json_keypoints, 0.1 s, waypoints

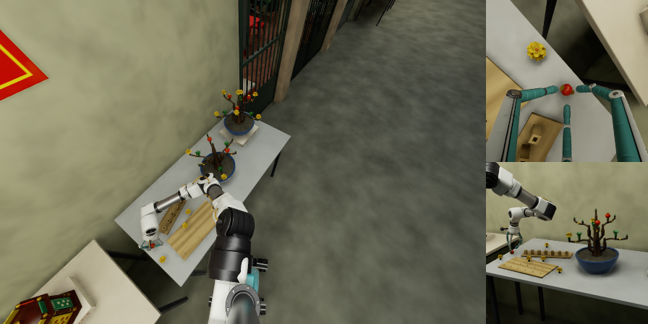R 560 -161 55, 29 23 -93, 94 -23 24, 44, tips 0 -28 200, 25 14 200, -24 14 199. Base. Head -83 58. Camera -17 -78 1256, 6 -53 -85, -99 -12 0
{"arm": {"points": [525.5, -188.4, 166.2, 530.1, -153.4, 47.2, 590.2, -168.2, 62.1], "thumb": [0.0, -28.2, 199.5], "index": [24.7, 14.3, 199.8], "middle": [-24.0, 13.9, 199.3]}, "base": [0.0, 0.0, 0.000], "head": [-1.455, 1.008]}

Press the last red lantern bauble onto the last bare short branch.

{"arm": {"points": [532.4, -184.1, 139.4, 536.7, -148.3, 20.7, 596.5, -161.5, 35.7], "thumb": [0.0, -27.3, 199.6], "index": [23.9, 13.7, 198.9], "middle": [-23.4, 13.1, 199.3]}, "base": [0.0, 0.0, -0.001], "head": [-1.454, 1.008]}
